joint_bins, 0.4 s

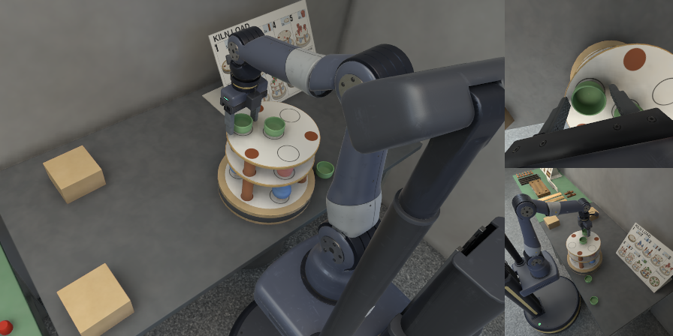R joints 1 17 88 0 75 -4, 453 -4 241, 0 0 -100, 7 -100 0, 71. Torso joints 426. Base. Camera -151 501 974, 48 -44 -75, -61 -79 7

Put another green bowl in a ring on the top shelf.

128 125 122 128 136 127 166 128 128 128 128
